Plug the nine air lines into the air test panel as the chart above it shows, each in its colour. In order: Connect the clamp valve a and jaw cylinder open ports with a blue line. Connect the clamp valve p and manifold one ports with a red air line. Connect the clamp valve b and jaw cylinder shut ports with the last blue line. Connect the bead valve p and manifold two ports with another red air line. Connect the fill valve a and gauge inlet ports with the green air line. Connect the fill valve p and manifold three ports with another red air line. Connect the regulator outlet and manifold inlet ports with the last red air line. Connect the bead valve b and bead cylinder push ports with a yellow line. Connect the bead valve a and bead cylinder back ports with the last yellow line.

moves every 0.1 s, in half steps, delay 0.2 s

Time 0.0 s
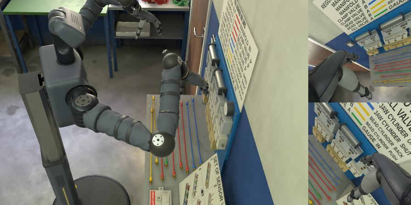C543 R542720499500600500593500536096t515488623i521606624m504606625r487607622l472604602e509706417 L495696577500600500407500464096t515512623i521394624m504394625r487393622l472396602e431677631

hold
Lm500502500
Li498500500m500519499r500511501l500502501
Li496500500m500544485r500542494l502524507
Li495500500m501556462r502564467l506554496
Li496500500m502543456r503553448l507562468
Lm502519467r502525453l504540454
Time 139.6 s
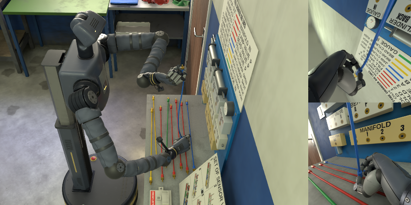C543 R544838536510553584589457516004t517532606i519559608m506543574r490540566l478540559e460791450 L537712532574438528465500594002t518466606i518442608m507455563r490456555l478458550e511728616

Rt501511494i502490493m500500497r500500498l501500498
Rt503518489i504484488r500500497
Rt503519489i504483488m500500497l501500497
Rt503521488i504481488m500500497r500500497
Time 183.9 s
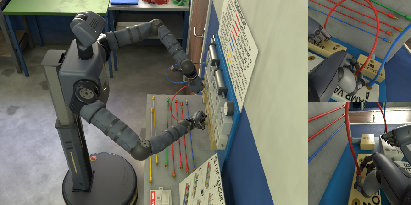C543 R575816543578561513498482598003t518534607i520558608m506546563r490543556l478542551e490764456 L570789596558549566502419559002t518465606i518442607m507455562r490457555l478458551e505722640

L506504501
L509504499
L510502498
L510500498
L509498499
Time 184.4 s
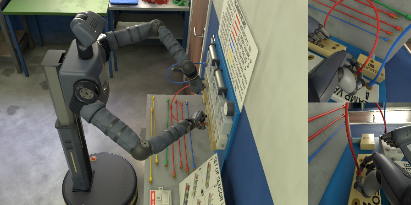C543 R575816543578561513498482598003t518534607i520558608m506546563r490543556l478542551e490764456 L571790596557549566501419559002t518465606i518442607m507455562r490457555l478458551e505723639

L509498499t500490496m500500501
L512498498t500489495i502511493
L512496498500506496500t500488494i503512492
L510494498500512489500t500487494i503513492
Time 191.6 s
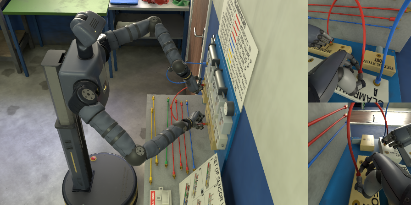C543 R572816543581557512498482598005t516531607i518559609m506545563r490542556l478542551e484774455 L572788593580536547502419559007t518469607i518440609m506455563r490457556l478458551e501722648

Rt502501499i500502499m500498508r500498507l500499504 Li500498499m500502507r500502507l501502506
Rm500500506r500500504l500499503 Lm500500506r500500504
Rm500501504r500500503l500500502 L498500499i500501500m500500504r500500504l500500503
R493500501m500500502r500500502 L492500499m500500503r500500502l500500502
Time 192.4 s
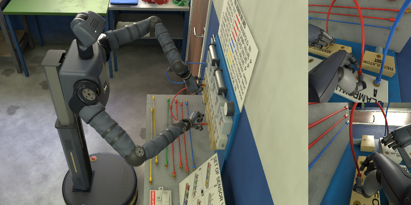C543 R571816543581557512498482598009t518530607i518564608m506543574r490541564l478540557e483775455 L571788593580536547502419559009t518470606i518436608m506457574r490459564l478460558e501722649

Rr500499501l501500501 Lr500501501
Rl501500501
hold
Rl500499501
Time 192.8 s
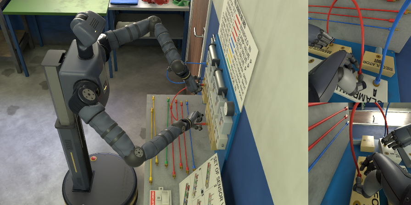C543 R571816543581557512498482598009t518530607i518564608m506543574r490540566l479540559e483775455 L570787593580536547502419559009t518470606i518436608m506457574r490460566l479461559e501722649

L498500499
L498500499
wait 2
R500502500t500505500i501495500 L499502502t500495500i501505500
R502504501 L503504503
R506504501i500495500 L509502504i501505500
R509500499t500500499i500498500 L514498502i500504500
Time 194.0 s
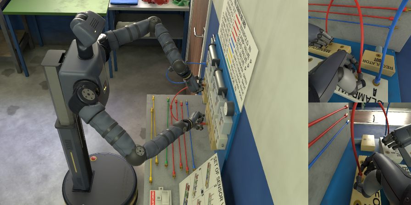C543 R572817543581557512498482598002t518534606i518559607m506543573r490540565l479539559e484773456 L573787594580536547502419559003t518467606i518441608m506456574r490460566l479460559e501723648

R522502494t501516491i503485491m500500497r500500497l501501497 L514498502i501507497m500500497r500500497
R522502494t501517491i504483490m500500497 Lt500495498i501508497m500500497r500499498l500499498
R520502493m500500497r500500497 L508500501t500495498i501509496r500499498
Rt500513494i503486492m500500497r500500497l500500498 L502498501t501494498i502509496
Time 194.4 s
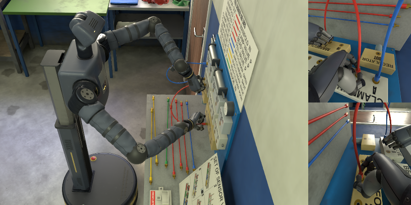C543 R574818543581558512498483598000t520539602i519554605m506543568r490540561l479540555e486771457 L575787594580536547502419559001t518465605i518441608m507456570r490459562l479460556e501723648

R499492497t498511495i502490496m500501498l500500498 L491498496t501493497i502509495m500500499r500500499l500500499
R488488497t498509496i501492497m500501498r500501497l500500498 L482498492t501492497i502510495m500500499r500500499
R483488499t498508496i501493497m500501498l500501498 L478500490t501491496i502510495m500500498r500499498l500500499
R481486503t498505497i500497498 L478498490t501490495i502510495l500500498
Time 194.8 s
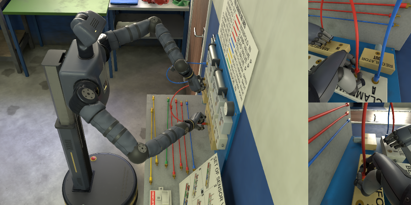C543 R574818543581558512498483598000t521541605i520551605m506545564r490540558l479540553e485773456 L574788595580536548501419559000t518464606i519445607m507456568r490459561l478460555e501723648

R484488502t498503499i499497500m500500499r499501499 L481496489t500490495i501508496m500499498r500499498l500499498
Rt497501499i497499500l500501499 Lt500493496i499505498m500500497r499499497l500499498
Rt498500500i499502501m500500501r499502500l500501500 Lt499496498i497502500l500499498
Rt498501500i500499500m500499503r500501501l500500501 Lt499498499i498501500m500499498
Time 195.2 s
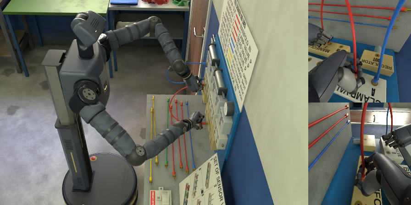C543 R571817544581557512498483598000t520540606i520551607m506545563r490541557l479541551e483774455 L571788594580536547501419559000t519460605i521450606m507456566r490458558l478459553e501723649

Rm500499504r500500502l500499503 Lt500498500m500499499
Rt498501500m500499504r500499503 Lt500499500i500500501m500500501r500500501l501501501
Ri500499500m500500504r500499503l501499503 Lm500501503r500501502l501501502
Rt498500500r500499503l501499503 Li500499501m500501504r500501503l501501503
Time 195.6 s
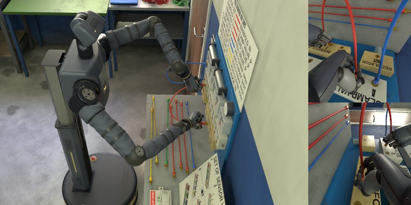C543 R571817544581557512498482598000t520540606i520552608m506544566r490542559l478540554e483774455 L571788594580536548501419559000t518460605i520450606m507455564r490457557l478459552e501723649

Rm500500503r500500503 L501500498t499499500m500500504r500501503l501501503
Rr500500502 Lm500500503r500501503
Rm500500502r500500502l500500501 Lm500500503l500501502
Lr500500502
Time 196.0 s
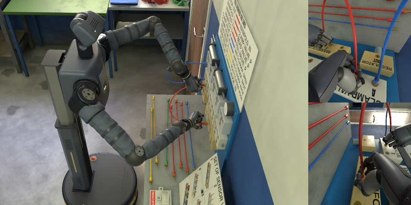C543 R571817544581557512498482598000t520539606i519552608m506544570r490541563l479539556e483775455 L571788594580536547501419559000t518461606i520449607m507456569r490459561l479460555e501723649

L501500498r500500501
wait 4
Rt498499500i500502500m500500501r500500501l501500501 Lt500501500i500498500m500500501r500500501l501500501
Rt498495500i499507500m500500502r500500502l500500502 Lt500505501i499493501m500500502r500500502l501500502
Rt497492500i498510500 Lt500508501i498489501m500501503
Rt497491501i498509500m500500502 Li498489501m500500503r500500502l500500502
Rt497492501r500499501l501500501 Lt500505500i498491500r500500502
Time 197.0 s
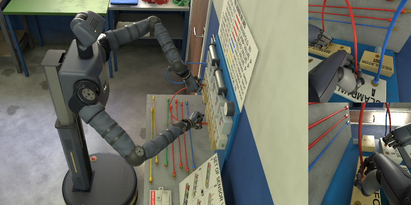C543 R571817544581557512498482598000t520538606i519556608m506544572r490541565l479539558e483774455 L571788594580536547501419559000t518463606i519446607m507456572r490459563l479461558e501723649

Li500497500
Rt500499500i500501500 Lr500501501
Li500501500
R496500500 L497500497
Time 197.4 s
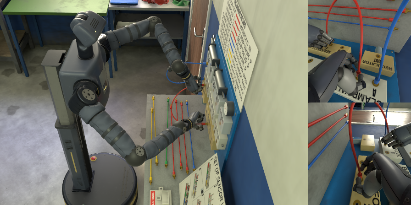C543 R572816543581557512498482598010t517529607i518563608m507544574r490540566l479539560e484774455 L571788594580536547502419559009t518470607i518435608m507456574r490459565l478461559e501723649

R492498499 L496498494
R490498498 L493496495
R491498501 L492498499
hold
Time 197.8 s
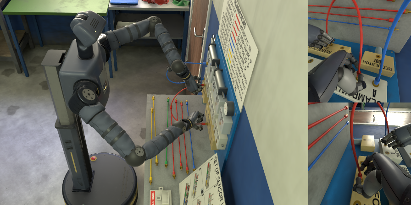C543 R571816543581557512498482598009t517530607i518564608m507544574r490540566l479539560e483775455 L571788593580536547502419559009t518470607i518436608m507456574r490460566l478461559e501723649

L497500501
hold
hold
R500502500t500504500i500497500 L503502499t500497500i501503500
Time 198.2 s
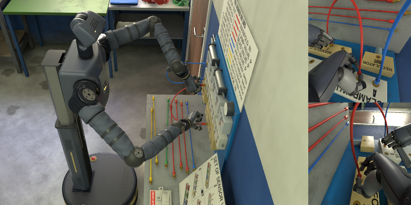C543 R570816543581557512498482598009t517530607i518564608m507544574r490540566l479539560e482775455 L570788593580536547502419559009t518470607i518436608m507456574r490460566l478461559e501723649

R502502501t500505500i500495500 L504502500t500495500i501505500
R506502501 L506502501
R512500498t500503500i500495500 L509500499i500505500
R514498497t500499499i500498499 L511498500t500502500i500501500
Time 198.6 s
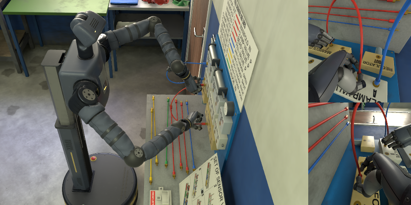C543 R571817543581557512498482598003t518534607i518560608m507544574r490540566l479539560e483775455 L570788593580536547502419559003t518466607i519440608m507456574r490460566l478461559e501723649

R512498497t501502498i501496498m500500499r500501498l500500499 L513498501t500498497i500504497m500500499r500500499l501500499
R510500498t500504497i501495497m500500497r500500497l500500498 Lt501489493i502511493m500500497r500500497l501500498
Rt500505498i501495498l500500497 Lt502482489i504517489l501500497
Rt500506498i501494498m500500497r500500497 Lt502482489m500500497r500500497
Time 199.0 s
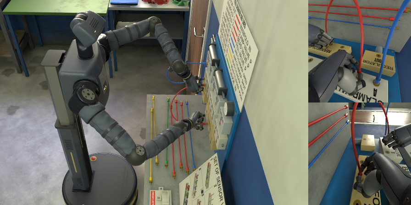C543 R572817543581557512498482598003t518533606i519558607m507544573r490540565l479539559e484773456 L572788593580536547502419559003t518467606i518442607m507456573r490460565l479461558e501723648

Ri501493497m500500498l500501498 Lt502480489i504519489m500500497r500500497l501500498
Rt500507497m500500498r500501498 Lm500500497l501499498
Rt500508497i501492496 Lt502481489i504518489m500500497r500500497l500500498
Rt500508496m500500498r500501499l500500499 Lt502482489i504517489m500500497l500500498
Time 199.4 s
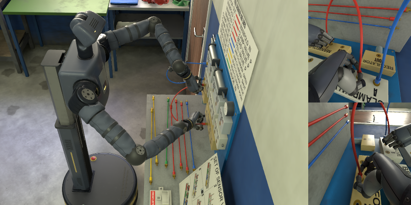C543 R572817543581557512498482598002t518534606i518558608m507544570r490540562l478540556e484773456 L572788593580536547502419559002t518466607i518442608m507456569r490460561l479461555e501723648

R503500499t500509496i502491495r500501499 L504500502t501484491i503515491m500500497r500499497l500500498
R495500502i502490495m500500498r500501498l500500498 L496500500t501485491i503514491m500500497l500499498
R486500503t500510495 L487502499t501486492i503514492m500500497r500499498l500499498
R486500503t500512494i502489494 L486504498t501488493i503512493m500499498r500499498
Rt501513494i502488493m500500499r500500499 Lt501487493m500499498l500499499
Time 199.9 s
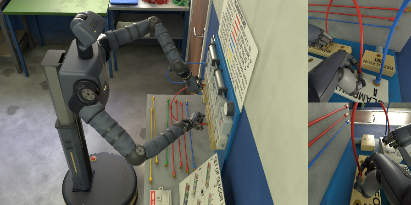C543 R572817543581557512498482598002t518534606i519558608m507544567r490542560l478540554e483775455 L572788593581536547501419559002t518466607i519442608m507456565r490459558l479460553e501723649

Rt501507497i501495498m500500497r500501498l501501498 Li501512492r500499499
Rt500502500i500499501r500501497 L494500499i496510494r499499499l500499499
R502496501m500500497 L501500498t501489495i495505498r499498499
R507496499t499500500i499500501m500501498l500501499 L505500498t501490496i495504499
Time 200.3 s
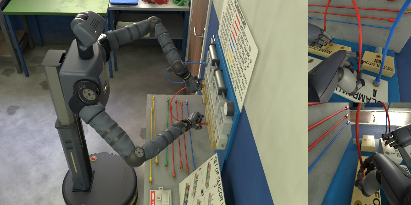C543 R571817543581557512498483598000t519540604i520551605m507544565r490542558l479541553e483775455 L571788593580536548501419559000t517465606i525448606m507455563r490458556l478459551e501723649

R514496497t499500501m500501501r500500501l500500501 L512498498t500503503i496494504m499501512r500502510l501503509
R517496496t499498502i500502502m500500503r500499502l500499502 L516496503i498494503
R517498496m500499506r500498504l500498504 Lm499500511
Rm500499506r500498505l500498504 L510500502i499497501m500499506r500500502l500500502
